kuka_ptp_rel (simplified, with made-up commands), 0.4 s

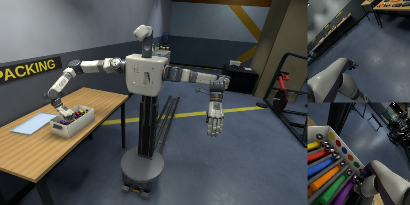R joints 41 81 -64 89 118 -71 -107, 394 -454 94, 5 -7 -100, -18 98 -8, 5, tips 15 32 124, 16 60 126, 7 45 64, -10 43 57, -22 41 52. L joints 105 108 -96 124 -103 65 -157, 399 480 303, 0 1 -100, -100 -8 0, 96, tips 15 12 123, 21 -106 124, 4 -106 125, -13 -107 122, -28 -104 102. Torso joints 749. Base. Camera 1159 358 767, -87 -22 -44, -28 96 7

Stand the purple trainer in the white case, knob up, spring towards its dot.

R: PTP_REL {A1 -0.18, A2 0.14, A3 -0.05, A4 0.22, A5 0.04, A6 0.26, A7 -0.05}
R: GRIP(12.2)
R: SET_thumb({thumb_x -0.4, thumb_y -7.6, thumb_z 0.5})
R: SET_index({index_x -1.1, index_y 7.3, index_z 0.2})
L: PTP_REL {A1 0.01, A2 0.09, A3 0.01, A4 0.03, A5 0.03, A6 -0.01, A7 -0.06}
